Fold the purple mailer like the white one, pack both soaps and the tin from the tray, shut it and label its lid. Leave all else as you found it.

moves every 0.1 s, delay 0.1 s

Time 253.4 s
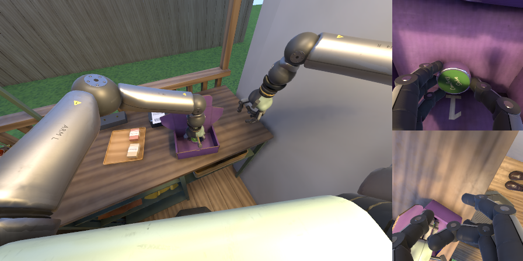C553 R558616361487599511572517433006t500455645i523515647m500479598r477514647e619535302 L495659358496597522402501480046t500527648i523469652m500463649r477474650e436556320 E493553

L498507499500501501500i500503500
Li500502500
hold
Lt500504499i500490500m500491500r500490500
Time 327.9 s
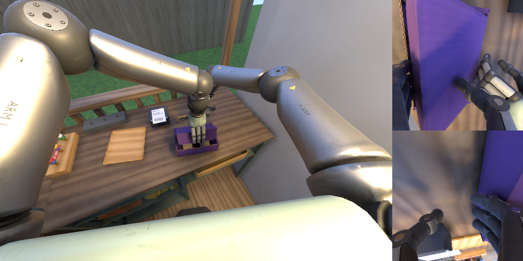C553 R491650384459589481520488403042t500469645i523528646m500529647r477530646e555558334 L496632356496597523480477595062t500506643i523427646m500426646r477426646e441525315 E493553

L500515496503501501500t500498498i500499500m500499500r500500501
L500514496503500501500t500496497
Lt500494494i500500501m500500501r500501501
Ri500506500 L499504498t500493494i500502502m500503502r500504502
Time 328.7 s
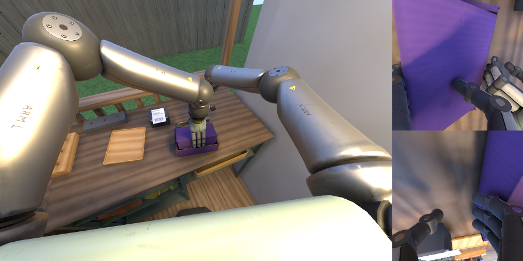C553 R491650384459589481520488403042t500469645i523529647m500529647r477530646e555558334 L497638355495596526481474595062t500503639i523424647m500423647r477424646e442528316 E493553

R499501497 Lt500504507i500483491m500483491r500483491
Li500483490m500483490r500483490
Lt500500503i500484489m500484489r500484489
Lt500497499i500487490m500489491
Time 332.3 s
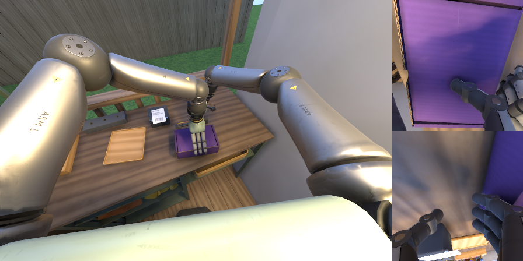C553 R491650384459589481520488403042t500469645i523530647m500529647r477530646e556558334 L497645352499600505481495598084t500499639i523397629m500398630r477396628e441535318 E493553

L499504500t500515505
Lt500518506
Lt500519507
R500497501 L498500501t500519505i500532518m500532517r500533519
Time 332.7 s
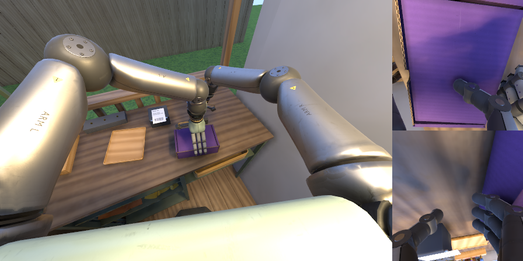C553 R491650384459589481520488403042t500469645i523530647m500529647r477530646e556558334 L497645352499600505481495598089t500504640i523397629m500398629r477396628e441536318 E493553

R502489505 L497492501i500536518m500535518r500536519
R508482508 L495480500i500534513m500534513r500535514
R518479507 L491466499501500500500i500520504m500519503r500520504
R527476505 L482463498504500501500i500513501m500513501r500513501e482468490
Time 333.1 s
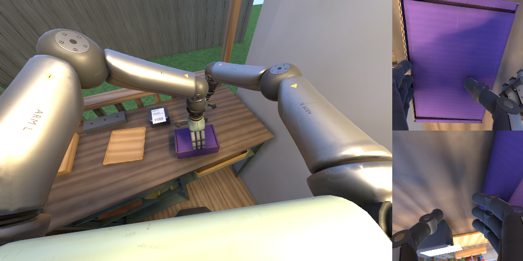C553 R493646386459589481520488403042t500469645i523530647m500529647r477530646e556555334 L496640352499600505481495598073t500520644i523429646m500429646r477429646e440532317 E493553

R533475503500501501500 L472470500509499502500i500511500m500511500r500511500e475469488
R536475504 L462480502513498503500i500511500m500511500r500512500e471474488
R538476505500501500500 L455487505517498505500i500511500m500511500r500512500
R536478503502500499500 L453493506520498505500i500512500m500511500r500512500
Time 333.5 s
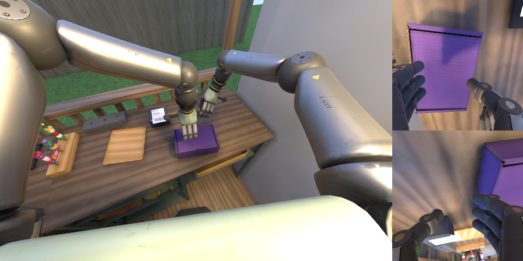C553 R507635389458589481519488402042t500469645i523530647m500529647r477530646e566548333 L485627354496598517480482596061t500523645i523445646m500445647r477445647e429520313 E493553

R538481501503500499500 L453497507521498505500i500512500m500512500r500511500
R540480499504500499500 L455503509523497506500i500512500m500512500r500511500
R540481498505500499500 L459513512527496507500i500512500m500512500r500512500
R540481499505500500500 L462522514529496508500i500512500m500512500r500512500e502526512
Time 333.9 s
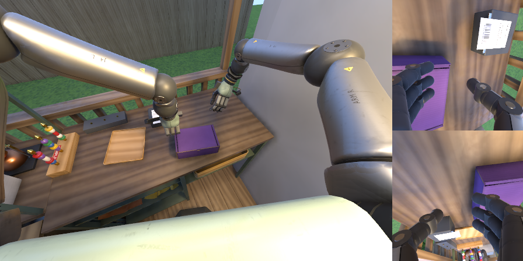C553 R524626391459590485518492402042t500469645i523530647m500529647r477530646e579541330 L464625358488587547479451585047t500523645i523459646m500458647r477458647e419517309 E493553

R541482500505500500500 L462526516530496508500i500512500m500512500r500512500e514539518
R532486499504500499500 L471522513524498507500i500512500m500512500r500512500
R516493499 L486512505513500504500t500498500i500501500m500501500r500501500
L496504500t500489497i500504499m500504499r500504499
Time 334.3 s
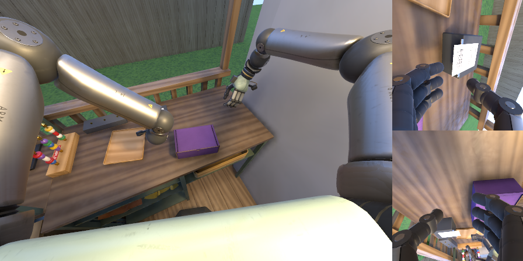C553 R540618391459591492518500402042t500469645i523530647m500529647r477530646e592535324 L449634365477560577483420557033t500523645i523472647m500472647r477472647e423531315 E493553

Lt500499500i500502500m500502500r500502500
Lt500502500i500505500m500505500r500505500
Lt500505501m500504500r500504500
L501501499t500497499m500502499r500502499
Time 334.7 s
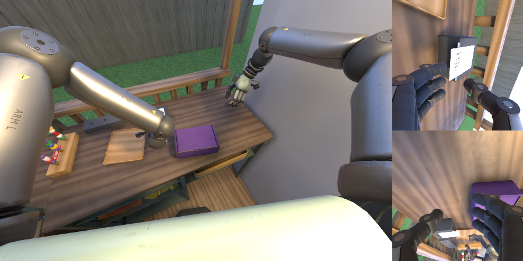C553 R541617391460591492518500402042t500469645i523530647m500529647r477530646e592535324 L448634366477557579484418555026t500519644i523476646m500475646r477476646e424532316 E493553

L502501499t500487495i500505498m500506498r500506498
Lt500502500i500501500m500501500r500501500
Lt500505502
Lt500508503
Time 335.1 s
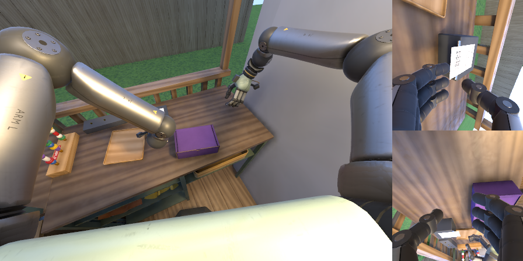C553 R541618391460591492518500402042t500469645i523530647m500529647r477530646e592535324 L448634366477557579484418555017t500515642i523480645m500480645r477480645e425533316 E493553

Lm500500501
R499500498 L499502499
L498509504e490507500
L496518509e480517500
